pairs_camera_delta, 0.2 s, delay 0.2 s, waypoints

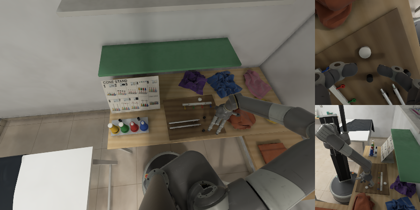R 463 100 962, 0 45 89, -41 82 -41, 37, tips 0 -31 157, 30 125 157, 0 29 160, -30 124 157. Base. Head 59 64. Camera 977, 0 -44 -90

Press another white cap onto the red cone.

position x=+15 y=+1 z=+3 rotation rx=+0.1 ry=+0.5 rz=-0.1 grip=-1 thumb thumb_x=+0 thumb_y=+0 thumb_z=+0 index index_x=+0 index_y=+0 index_z=+1 middle middle_x=+0 middle_y=-1 middle_z=+0 ring ring_x=+0 ring_y=-1 ring_z=+1 | base forward=+0 left=+0 turn_left=+0.0 | head pan=-0.2 tilt=+0.0
